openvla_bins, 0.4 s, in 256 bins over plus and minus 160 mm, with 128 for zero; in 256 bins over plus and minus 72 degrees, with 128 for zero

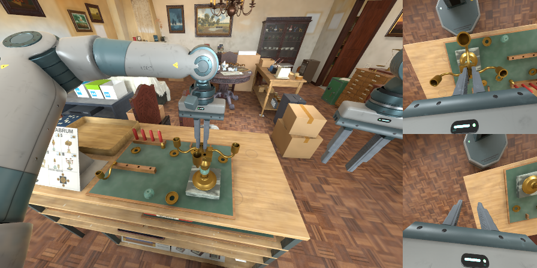R 391 80 385, 0 80 60, -85 -31 42, 46. L 1 36 476, -1 79 61, -99 -10 12, 13. Base. Camera 1444, 0 -80 -60

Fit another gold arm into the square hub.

128 128 128 128 128 128 92 130 133 131 128 128 128 0 128 128 128
